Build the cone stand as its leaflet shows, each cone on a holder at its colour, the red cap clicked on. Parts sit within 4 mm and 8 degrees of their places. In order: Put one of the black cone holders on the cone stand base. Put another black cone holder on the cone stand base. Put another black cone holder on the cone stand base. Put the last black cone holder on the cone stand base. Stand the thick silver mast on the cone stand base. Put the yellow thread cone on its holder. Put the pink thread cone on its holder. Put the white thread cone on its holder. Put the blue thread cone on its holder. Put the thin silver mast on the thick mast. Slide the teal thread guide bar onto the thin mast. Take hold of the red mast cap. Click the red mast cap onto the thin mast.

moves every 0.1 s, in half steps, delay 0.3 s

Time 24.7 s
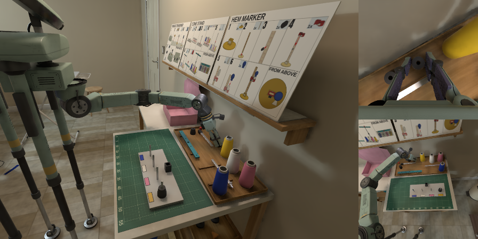C526 R560628456549587489479500402034e450585503

hold
R500482500
R497466500
R488466492
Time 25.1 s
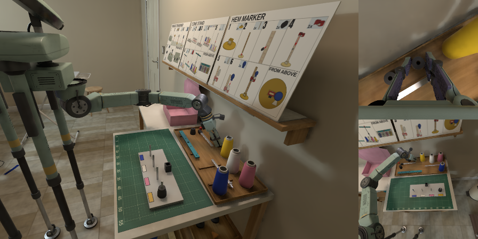C526 R560628456549587489479500402033e450585503

R477476483502500499500
R458478467502502496500
R441478456500502494500
R426478445499504496500e475500527
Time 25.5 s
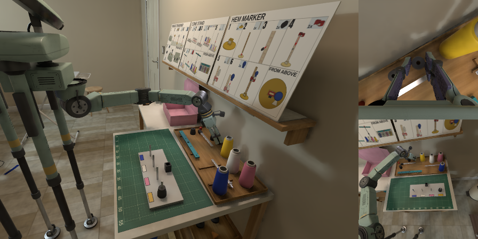C526 R559623456549587489479500402033e450582504

R417480437499504496500e477502522
R415480433500504494500
R415476433
R416480430502502499500
